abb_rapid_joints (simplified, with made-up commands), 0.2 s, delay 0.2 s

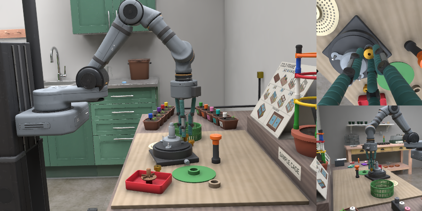R joints -8 11 28 111 -12 47 60, 559 3 110, 0 0 -100, 97 24 0, 24. Torso joints 744. Base. Camera 514 -1223 439, -4 98 -18, 100 4 -4
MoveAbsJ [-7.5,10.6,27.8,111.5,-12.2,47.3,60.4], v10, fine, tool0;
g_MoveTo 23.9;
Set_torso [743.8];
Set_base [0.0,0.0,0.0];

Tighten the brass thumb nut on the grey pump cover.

MoveAbsJ [-12.2,17.4,28.3,110.8,-12.2,47.4,89.5], v150, fine, tool0;
g_MoveTo 19.2;
Set_base [0.0,-0.1,0.0];
